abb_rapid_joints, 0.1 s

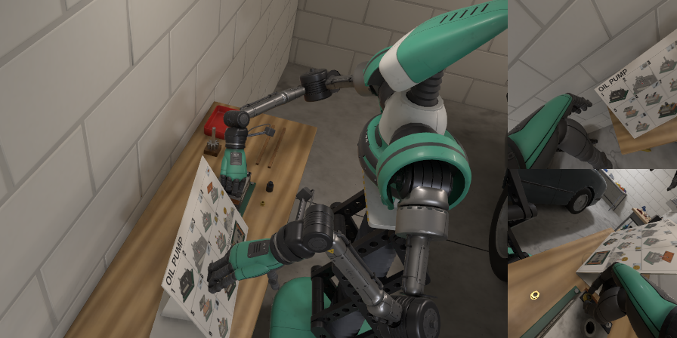R joints 52 35 -64 91 88 -68 -55, 425 -34 85, 0 -1 -100, -15 99 -1, 4, tips 15 32 124, 16 59 124, 6 44 72, -10 40 64, -22 40 58. L joints 2 57 41 118 66 -101 4, 373 466 342, 0 0 -100, -100 0 0, 96, tips 15 12 123, 21 -106 124, 4 -106 125, -13 -107 122, -28 -104 102. Torso joints 370. Base. Camera 390 1023 1132, 0 -74 -67, -99 -9 11
T_ROB_R: MoveAbsJ [51.6,34.7,-64.4,91.5,87.6,-68.2,-54.9], vmax, fine, tool0;
T_ROB_R: g_MoveTo 4.5;
T_ROB_R: Set_thumb [14.9,32.1,123.8];
T_ROB_R: Set_index [16.2,59.5,124.2];
T_ROB_R: Set_middle [6.4,43.7,72.3];
T_ROB_R: Set_ring [-9.9,40.4,64.2];
T_ROB_R: Set_little [-21.5,39.5,57.9];
T_ROB_L: MoveAbsJ [1.7,56.6,41.1,117.7,66.2,-101.2,3.9], vmax, fine, tool0;
T_ROB_L: g_MoveTo 96.0;
T_ROB_L: Set_thumb [15.0,12.0,123.1];
T_ROB_L: Set_index [21.1,-105.6,124.2];
T_ROB_L: Set_middle [4.0,-106.2,125.3];
T_ROB_L: Set_ring [-12.6,-106.9,121.5];
T_ROB_L: Set_little [-28.1,-104.4,102.2];
Set_torso [369.7];
Set_base [0.0,0.0,0.0];

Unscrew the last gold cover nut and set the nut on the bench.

T_ROB_R: MoveAbsJ [47.3,40.6,-64.2,103.1,70.4,-56.8,-21.6], vmax, fine, tool0;
T_ROB_R: g_MoveTo 3.2;
T_ROB_R: Set_thumb [14.7,33.4,123.8];
T_ROB_R: Set_index [16.0,58.9,124.2];
T_ROB_R: Set_middle [6.3,43.6,72.3];
T_ROB_R: Set_little [-21.3,39.5,58.0];
